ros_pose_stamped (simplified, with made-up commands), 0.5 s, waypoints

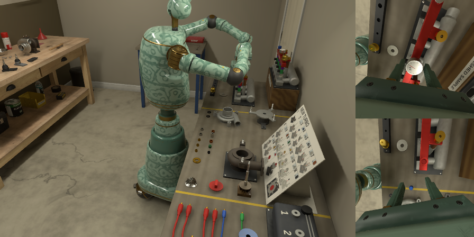R 454 -55 199, 0 26 -97, 100 -4 -1, 53. L 536 133 191, 0 0 -100, 98 -19 0, 49. Base. Camera -70 -1654 851, 7 86 -50, 100 -8 0
right_pose: {position: {x: 0.4544, y: -0.0554, z: 0.1990}, orientation: {x: -0.714, y: -0.688, z: -0.091, w: 0.092}}
right_gripper: {position: 0.0532}
left_pose: {position: {x: 0.5363, y: 0.1330, z: 0.1910}, orientation: {x: -0.770, y: -0.638, z: 0.002, w: 0.001}}
left_gripper: {position: 0.0487}
base: {forward: 0.0000, left: 0.0000, turn_left: 0.000}

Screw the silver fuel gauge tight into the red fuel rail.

left_pose: {position: {x: 0.5356, y: 0.1324, z: 0.1912}, orientation: {x: -0.771, y: -0.636, z: 0.002, w: 0.001}}
left_gripper: {position: 0.0287}
base: {forward: -0.0001, left: 0.0003, turn_left: 0.000}
